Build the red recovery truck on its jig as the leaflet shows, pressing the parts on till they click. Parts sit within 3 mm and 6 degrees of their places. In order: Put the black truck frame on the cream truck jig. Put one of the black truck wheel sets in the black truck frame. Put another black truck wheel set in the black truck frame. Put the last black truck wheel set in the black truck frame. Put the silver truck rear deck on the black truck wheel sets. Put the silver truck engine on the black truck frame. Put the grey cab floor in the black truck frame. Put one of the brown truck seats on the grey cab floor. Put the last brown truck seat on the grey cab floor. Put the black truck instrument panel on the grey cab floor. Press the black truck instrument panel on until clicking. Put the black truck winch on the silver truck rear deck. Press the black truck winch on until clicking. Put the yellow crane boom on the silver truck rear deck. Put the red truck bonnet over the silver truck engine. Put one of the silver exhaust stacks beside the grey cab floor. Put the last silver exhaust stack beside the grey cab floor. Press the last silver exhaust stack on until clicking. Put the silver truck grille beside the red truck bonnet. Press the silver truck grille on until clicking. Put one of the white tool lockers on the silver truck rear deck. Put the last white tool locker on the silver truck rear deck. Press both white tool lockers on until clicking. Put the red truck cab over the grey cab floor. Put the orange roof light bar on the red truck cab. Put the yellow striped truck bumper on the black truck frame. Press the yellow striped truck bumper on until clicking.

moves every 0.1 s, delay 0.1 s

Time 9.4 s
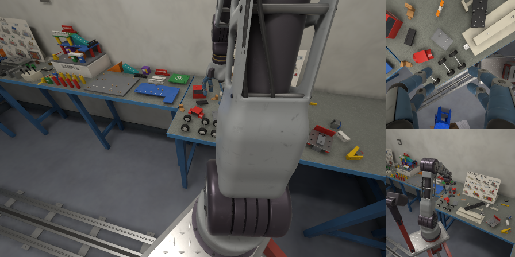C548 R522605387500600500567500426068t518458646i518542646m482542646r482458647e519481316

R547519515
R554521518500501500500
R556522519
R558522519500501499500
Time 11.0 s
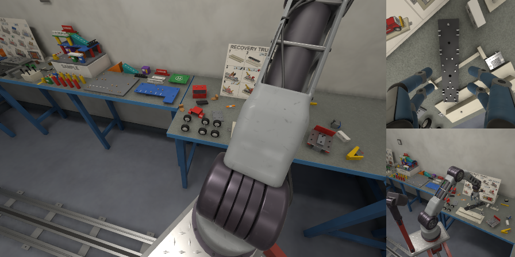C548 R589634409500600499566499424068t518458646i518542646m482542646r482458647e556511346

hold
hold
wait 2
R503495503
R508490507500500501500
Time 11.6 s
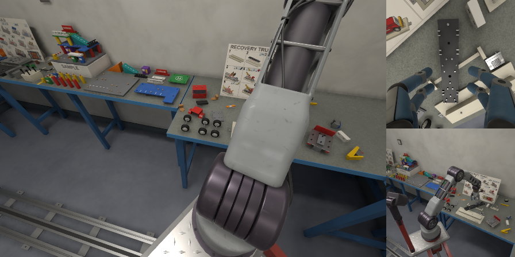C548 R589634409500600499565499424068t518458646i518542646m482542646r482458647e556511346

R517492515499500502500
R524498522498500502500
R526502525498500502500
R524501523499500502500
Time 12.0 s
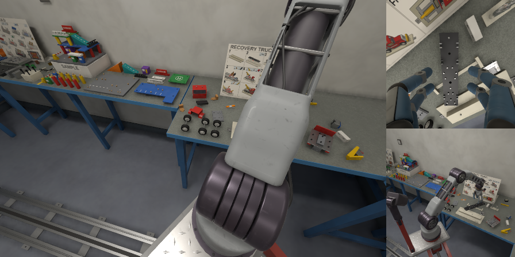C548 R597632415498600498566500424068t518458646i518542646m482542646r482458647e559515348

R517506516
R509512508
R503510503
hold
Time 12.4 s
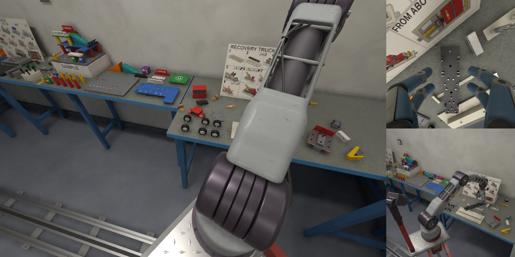C548 R603635421496600497565500424068t518458646i518542646m482542646r482458647e564525352

hold
hold
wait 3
R500503500
R500507500
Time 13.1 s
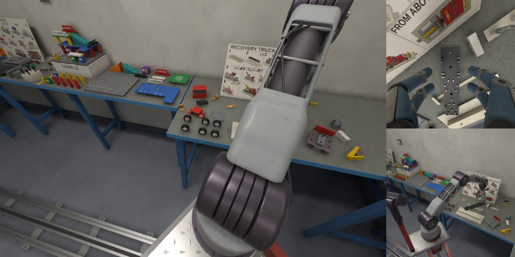C548 R603635421496600497565500424068t518458646i518542646m482542646r482458647e564525353

R500512500
R500516500
R499519500
R499521500
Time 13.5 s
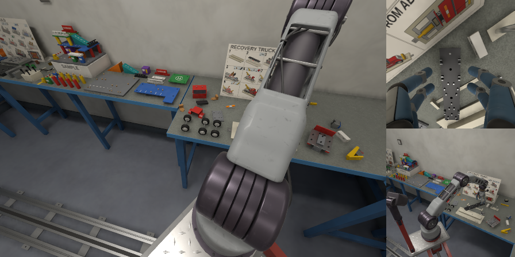C548 R603641421496600497565500424068t518458646i518542646m482542646r482458647e564528354

R499521500
R500519499
R500515500
R500513500
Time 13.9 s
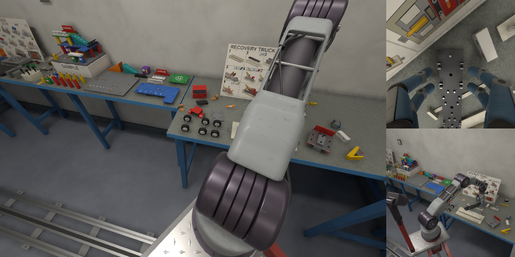C548 R602648421496600497565500424068t518458646i518542646m482542646r482458647e565532356

R500508500
R500505500
hold
R500501500
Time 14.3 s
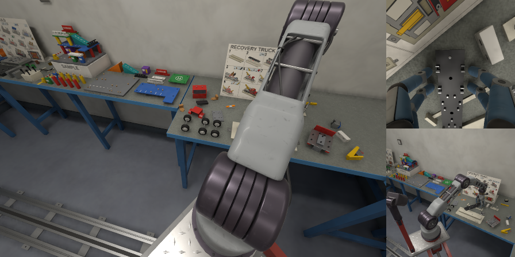C548 R602652421496600497565500424068t518458646i518542646m482542646r482458647e566534356

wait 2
Rt500504500i500496500m500496500r500503500
Rt500505500i500495500m500495500r500505500
Ri500495500m500495500
Rt500505500i500495500m500495500r500505500
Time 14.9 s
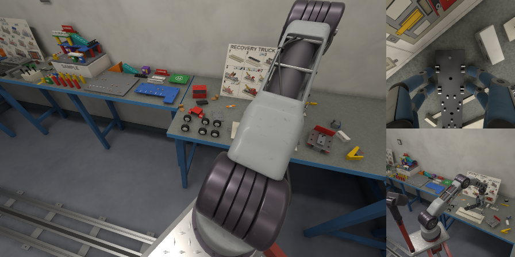C548 R602652421496600497565500424061t518461646i518539646m482539646r482461647e566534357

Rt500505500i500495500m500495500r500505500
Ri500495500m500495500r500505500
Rt500504500i500495500m500495500r500505500
Rt500499500i500500501m500500501r500505500
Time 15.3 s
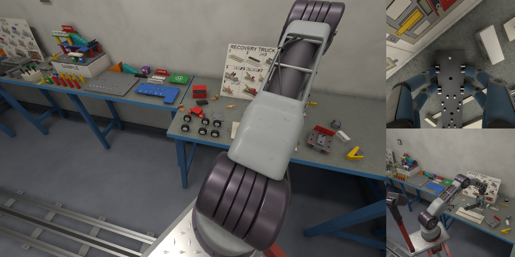C548 R602652421496600497565500424052t518466646i518534646m482534646r482466647e566534357

Rt500505500i500492499m500492499r500509499
Rt500516496i500476493m500476493r500524493
Rt500526492i500462486m500462486r500537486
Rt500528490i500461484m500460484r500540483
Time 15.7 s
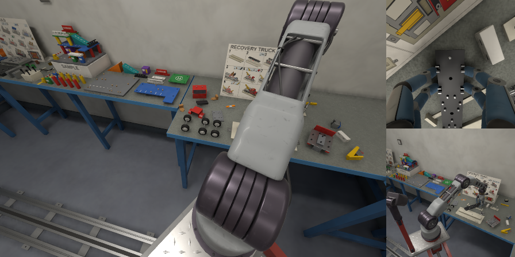C548 R602652421496600497565500424048t518468646i518532646m482532646r482468647e566534357

Rt500527491m500461485
Ri500462485r500539484
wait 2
R500498500
R500495500
R500492500
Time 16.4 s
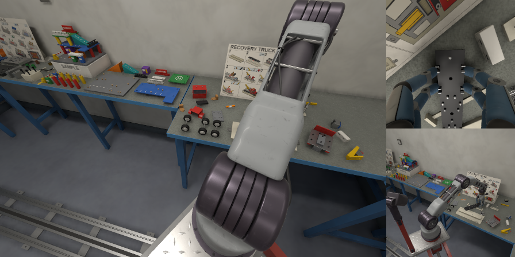C548 R602652421496600497565500424047t518468646i518532646m482532646r482469646e566534356

R500490500
R500488500
R500486500
R500487500
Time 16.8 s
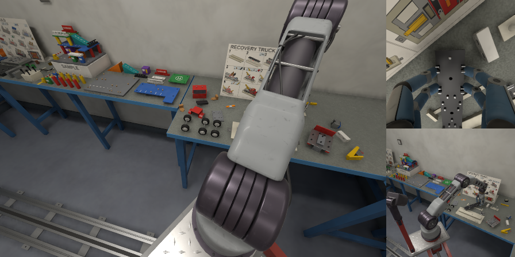C548 R602648421496600497565500424047t518468646i518532646m482532646r482469646e565532356

R500490500
R500493500
R500495500
hold
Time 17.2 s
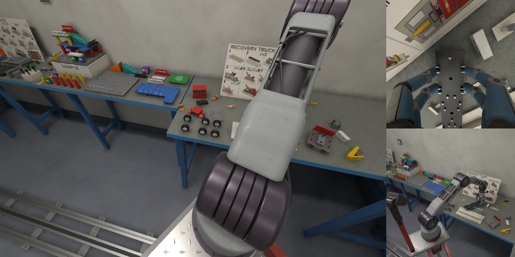C548 R602644421496600497565500424047t518468646i518532646m482532646r482469646e565529355

R500499500
hold
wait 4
R499492499
R498484497499498500500
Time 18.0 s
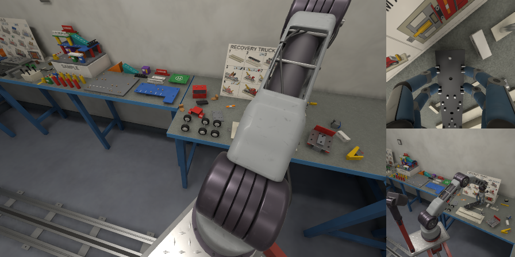C548 R602643421496600497565500424047t518468646i518532646m482532646r482469646e565529354

R491484488500487500500
R482491479500475501500
R475497471501464501500
R473500468501457501500
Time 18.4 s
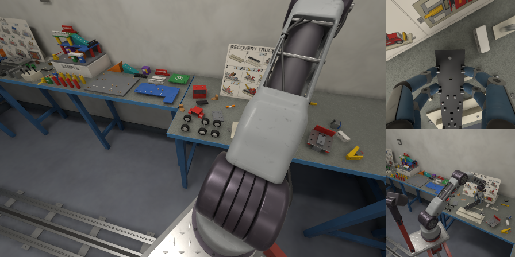C548 R598638415497600497581501441047t518468646i518532646m482532646r482469646e562522351

R473501466501453500500
R473501468501451500500
R473500468500450501500
R474500469500449501500
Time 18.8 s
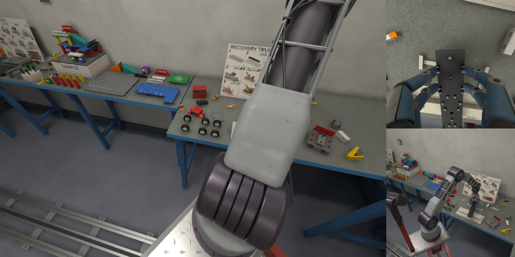C548 R587639402499600498600502503047t518468646i518532646m482532646r482469646e556511345

R474500469500450500500
R473500468500450500500
R473499468500451500500
R474499468500454500500
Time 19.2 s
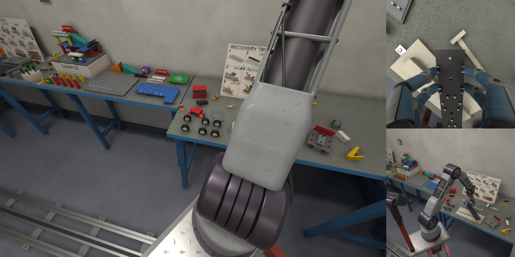C548 R576639389500600498574502567047t518468646i518532646m482532646r482469646e551502339

R475500470499460500500
R478502473499468500500
R484507482499479500500
R491510490499490500500
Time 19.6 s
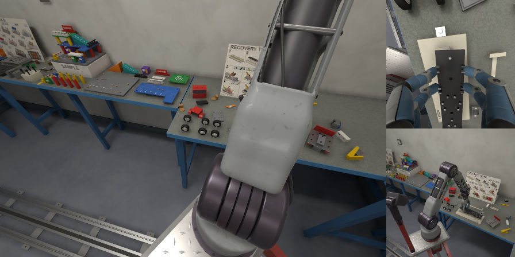C548 R566639378501600498531501595047t518468646i518532646m482532646r482469646e546496334

R497509496
R500503498500499500500
hold
hold
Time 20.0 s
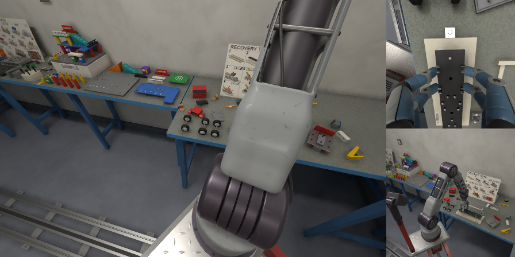C548 R565642376501600498525502597047t518468646i518532646m482532646r482469646e545497335

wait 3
R499501501
R499503501
R499506501
R500507500
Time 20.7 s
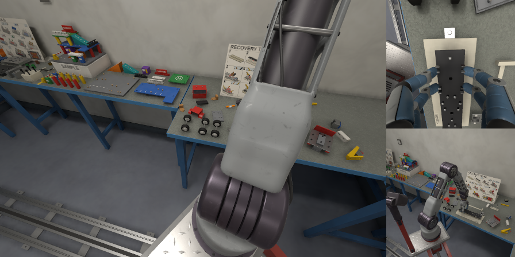C548 R565643376501600498525502597047t518468646i518532646m482532646r482469646e545497336

R500506500
R500504500
hold
hold
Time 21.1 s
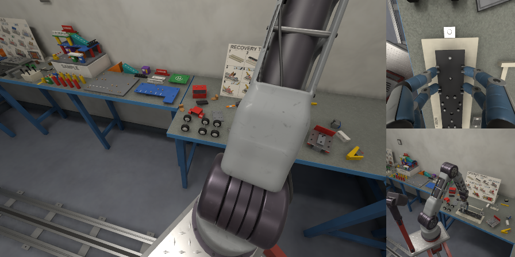C548 R565645376501600498525502597047t518468646i518532646m482532646r482468646e546499337

hold
R500500500
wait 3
R500501500
hold
R500502501
hold
hold
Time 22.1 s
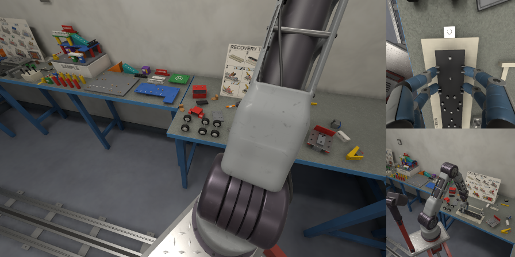C548 R565645376501600498525502597047t518468646i518532646m482532646r482468646e546499338

Rt500521494i500471491m500470491r500530490
R500501500t500507498i500489498m500489498r500511498
Rt500499500i500500501m500500501r500500501
Ri500501500m500501500r500499500
hold
Rt500499500i500500499m500500499r500500499
Rt500498500i500502500m500502500r500498500
Rt500493500i500507500m500507500r500493500
Rt500490500i500511500m500511500r500489500
